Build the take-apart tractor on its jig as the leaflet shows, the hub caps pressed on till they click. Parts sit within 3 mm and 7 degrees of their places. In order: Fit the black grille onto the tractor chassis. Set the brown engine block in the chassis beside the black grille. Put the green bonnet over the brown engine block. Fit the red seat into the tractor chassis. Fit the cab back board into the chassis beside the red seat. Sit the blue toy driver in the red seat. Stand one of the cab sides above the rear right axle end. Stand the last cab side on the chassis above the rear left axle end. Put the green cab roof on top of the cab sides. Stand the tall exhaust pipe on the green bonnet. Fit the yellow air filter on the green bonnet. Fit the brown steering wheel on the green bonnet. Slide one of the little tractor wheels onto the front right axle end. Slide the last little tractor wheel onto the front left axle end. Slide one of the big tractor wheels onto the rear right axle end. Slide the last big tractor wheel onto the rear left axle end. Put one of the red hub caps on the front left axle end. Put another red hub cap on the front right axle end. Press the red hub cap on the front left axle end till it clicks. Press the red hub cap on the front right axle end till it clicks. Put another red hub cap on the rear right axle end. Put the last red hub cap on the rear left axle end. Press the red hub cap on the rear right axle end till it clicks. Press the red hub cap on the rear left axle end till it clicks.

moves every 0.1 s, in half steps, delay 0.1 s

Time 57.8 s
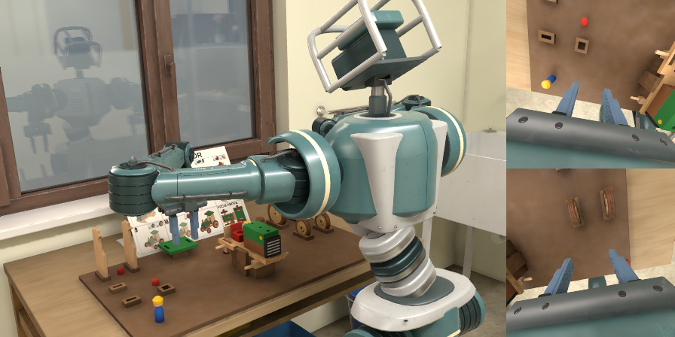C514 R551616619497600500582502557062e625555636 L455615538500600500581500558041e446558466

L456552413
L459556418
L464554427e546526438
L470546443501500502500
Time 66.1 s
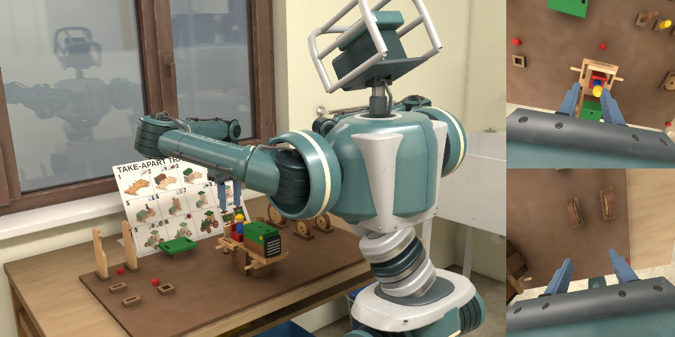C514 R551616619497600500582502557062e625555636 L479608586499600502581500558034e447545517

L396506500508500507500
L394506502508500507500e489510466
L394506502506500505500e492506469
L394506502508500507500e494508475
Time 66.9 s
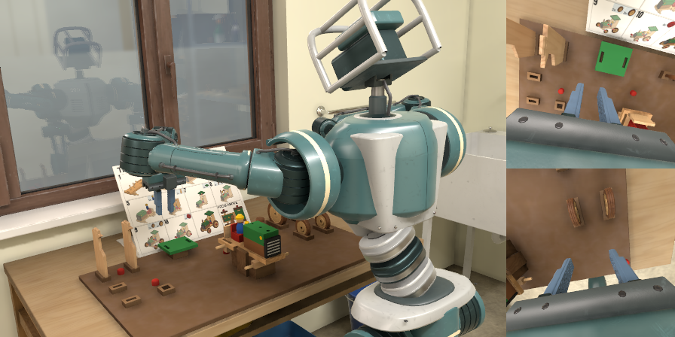C514 R551616619497600500582502557062e625555636 L433611586491599513582500558025e443551504

L406504500506500505500
L418504501506500505500e500506507
L438502501504500505500e503498508
L460502500502500503500e502500506
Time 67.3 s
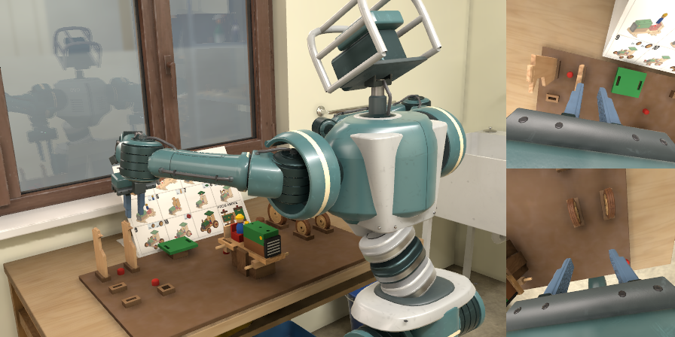C514 R551616619497600500582502557062e625555636 L412612586488598518582499558025e442553504

L481500502e501502504
L494500502501500502500e500502500
hold
hold
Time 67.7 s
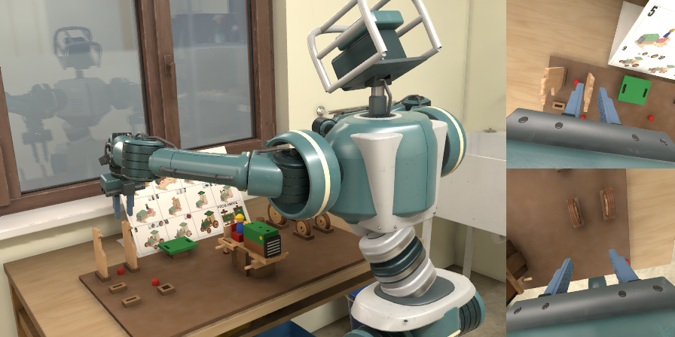C514 R551616619497600500582502557062e625555636 L407612586486597519582500558025e443554505

hold
hold
hold
L501498502
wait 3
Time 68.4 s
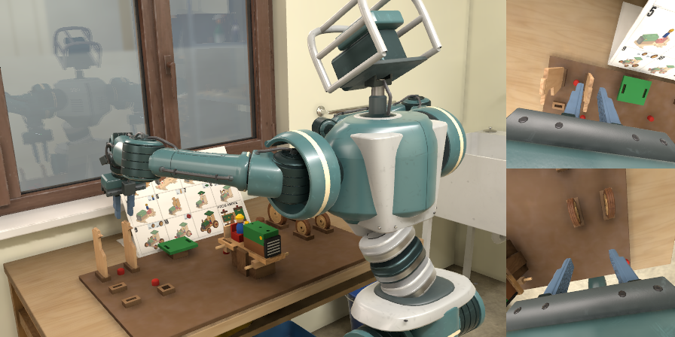C514 R551616619497600500582502557062e625555636 L407612586486597520582500558025e443553505

L502518499
L502536499
L500546500
L498546501
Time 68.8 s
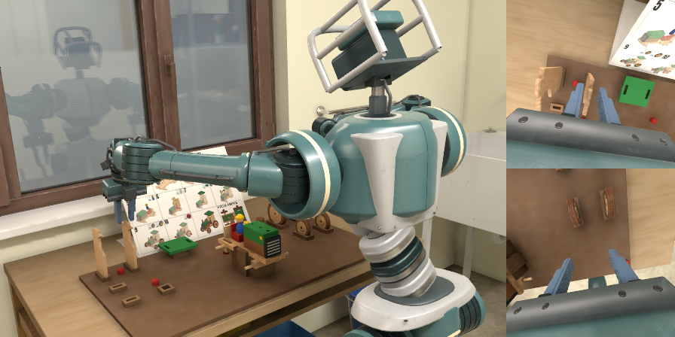C514 R551616619497600500582502557062e625555636 L407617586486597520582500558025e443555505

L500540500
L500532500
L500518500
L500508500
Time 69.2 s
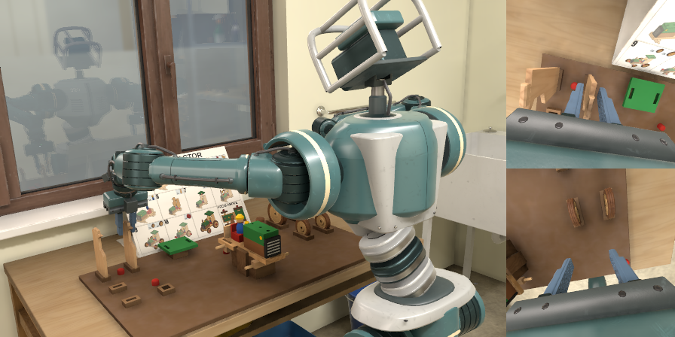C514 R551616619497600500582502557062e625555636 L407625586486597519582500558025e442559506

hold
hold
L500498500500500500475
hold
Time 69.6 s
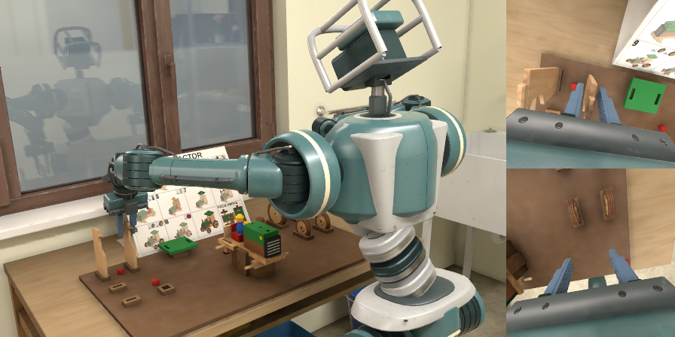C514 R551616619497600500582502557062e625555636 L407625586486597520582500558025e442559506

hold
L500500500
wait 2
L500498500
L500484500
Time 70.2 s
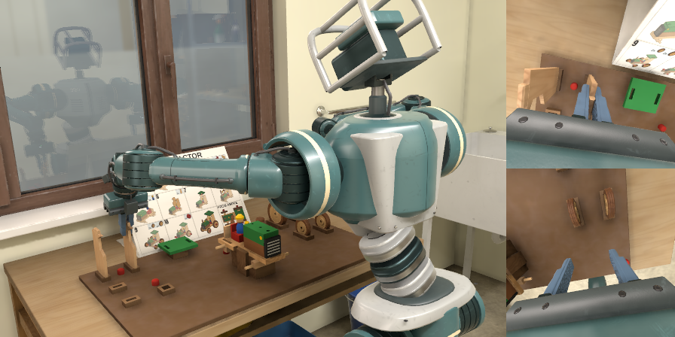C514 R551616619497600500582502557062e625555636 L407625586486597520582500558007e442559506

L503464500
L521446502
L544436505e502462489
L560430507
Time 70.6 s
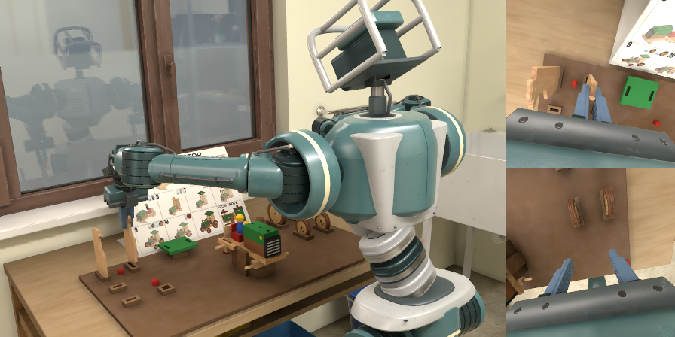C514 R551616619497600500582502557062e625555636 L409618586486597520582500558007e442557505

L572428509
L577428510
L578428512
L578430512
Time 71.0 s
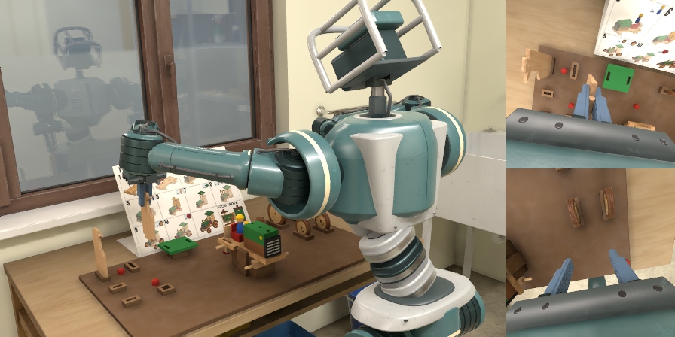C514 R551616619497600500582502557062e625555636 L424603588486597520582500558007e443549503

L578432512
L583434511e512462513
L586438511e514460519
L588446512e516464521
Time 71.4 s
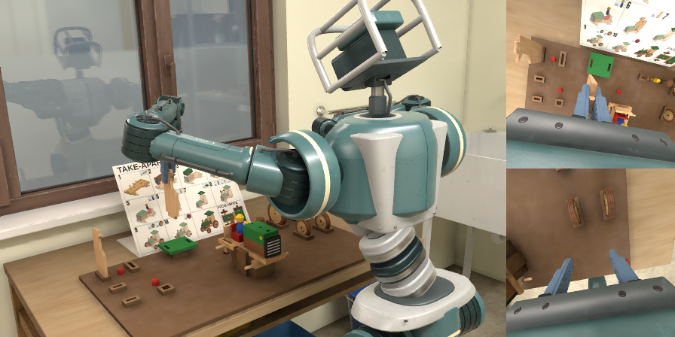C514 R551616619497600500582502557062e625555636 L441588591486597520582500558007e445541505

L592452514e519466528
L597462513e521468532
L602470514
L602486514
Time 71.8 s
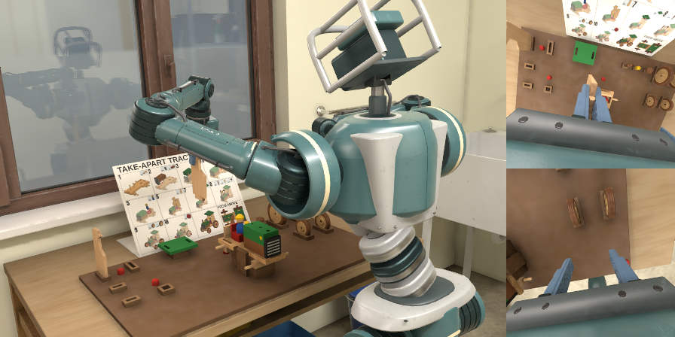C514 R551616619497600500582502557062e625555636 L461577594486597519582501558007e449534511

L601504515
L594530512
L580556510e518500541
L558580507e509514536
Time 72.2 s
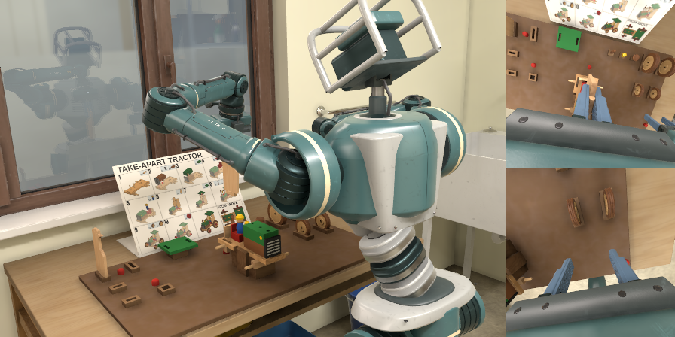C514 R551616619497600500582502557062e625555636 L483578597485597519582501558007e454530521

L538594504e501530532
L520592503e497534522
L507578502e495534516
L500558500e494524509
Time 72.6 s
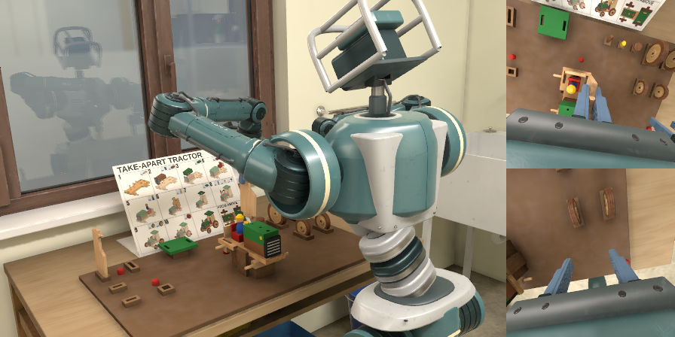C514 R551616619497600500582502557062e625555636 L492597598486597519582501558007e455535528

L500538500
L500516500
hold
hold
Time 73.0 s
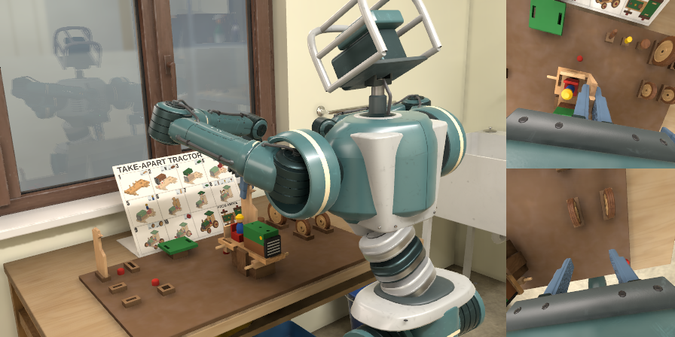C514 R551616619497600500582502557062e625555636 L492606598486597519582501558007e454539530

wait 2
L499502498
L496504498500498500500
L495508496
L495510496
